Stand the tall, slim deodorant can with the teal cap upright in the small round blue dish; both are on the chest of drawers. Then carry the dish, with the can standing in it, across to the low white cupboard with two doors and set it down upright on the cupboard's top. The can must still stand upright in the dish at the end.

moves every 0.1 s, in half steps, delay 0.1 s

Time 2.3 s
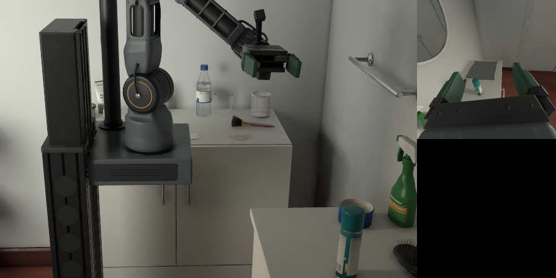C521 R545579570527507404404494473094e462534644

hold
R504504495502500501500
R510512491504500502500
R521528481510500502500
R535542469514502502500
R547556457520502504500
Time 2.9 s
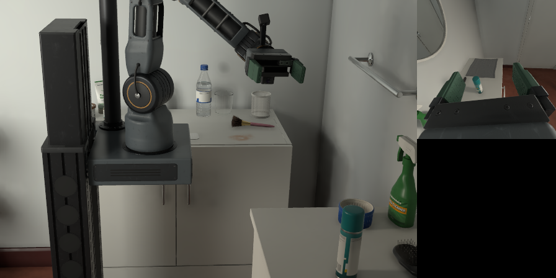C521 R549583567527512404404495473094e466534643

R555568452524502504500
R559572449526502505500
R562574446526502505500
R560576445526500505500
R558576446527502503500
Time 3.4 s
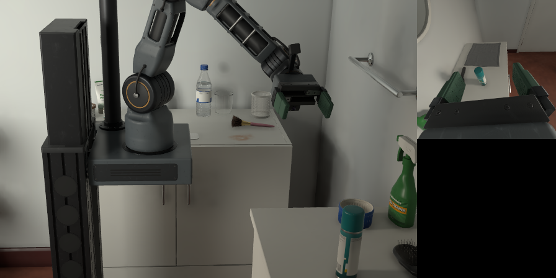C521 R564601554523534409404496474094e486538633

R557576448527502503500
R555578447528502506500
R551580448528502506500
R545580450527502503500
R539578456525500502500
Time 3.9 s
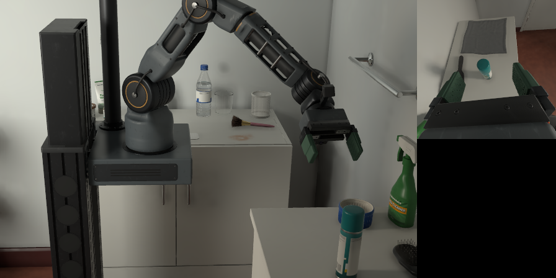C521 R578622540519556419403498476094e504549619

R531572459523500503500
R520556469516502503500
R511538481510500502500
R504520491506500501500
hold
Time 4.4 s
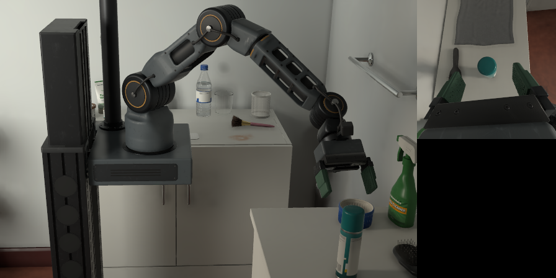C521 R584637532517568429403500476094e513562610

R500500500
R500500500
R500500500500500500486
R501506498
R501514494
R503528484
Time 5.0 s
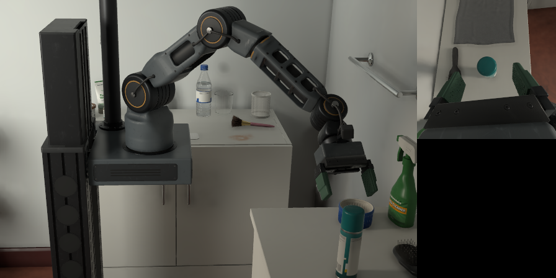C521 R584638531517569429403500477094e514563609

R506544476
R507554473
R507556473
R506546476
R504532485500498500479
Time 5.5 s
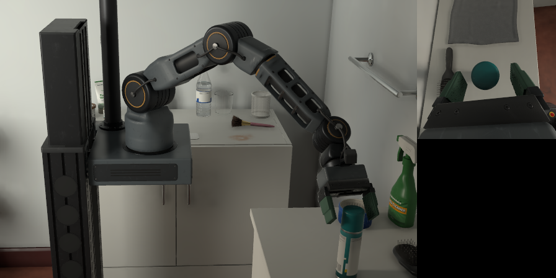C521 R586650525517569429403500477082e518571604

R501516492
R499506497
hold
R500500500500500500460
R500500500500500500460
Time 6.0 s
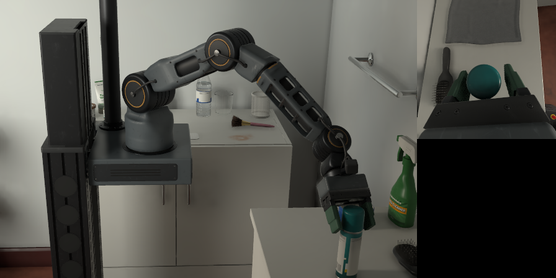C521 R586654524517569430403500476061e519575602

R500500500500500500460
R500500500500500500460
R500500500500500500490
R500500500500500500490
R500500500500500500490
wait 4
R500488500
R500474500
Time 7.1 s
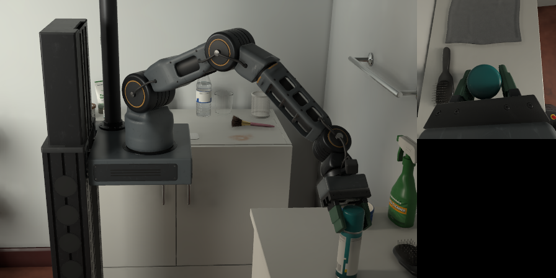C521 R586654524517569430403500476047e519575602

R500450500
R499434502
R502422505
R504422511
R510438526500496500500
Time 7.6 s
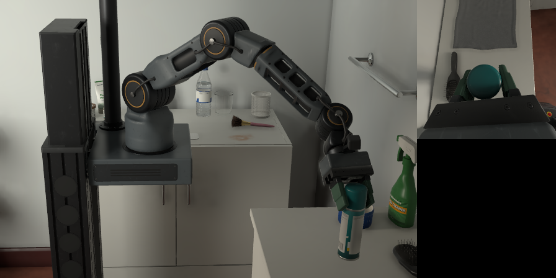C521 R586638524517569430403500476047e516568604

R515460546500492500500
R525482569500488500500
R530492587500484500500
R533500597500482500500
R534500597500482500500
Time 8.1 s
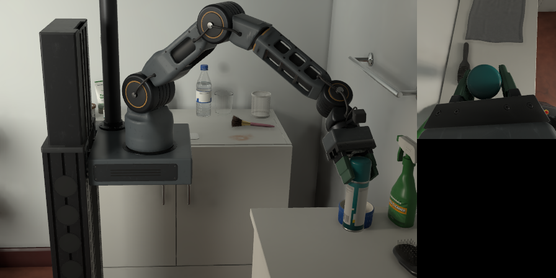C521 R592631541524569432406500466047e514560612

R535500600500482500500
R534500599500482500500
R533500601500482500500
R534500599502482501500
R533500595502482501500
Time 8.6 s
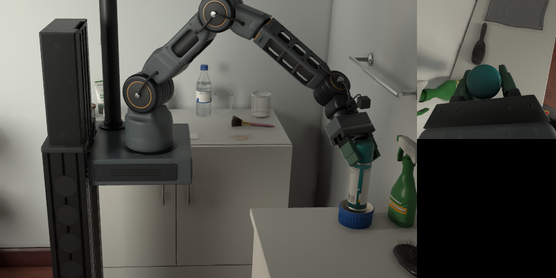C521 R601631567535569436413500451047e514555624

R529504584500484500500
R524516567500488500500
R515528546501492498500
R509532525501494498500
R504526511
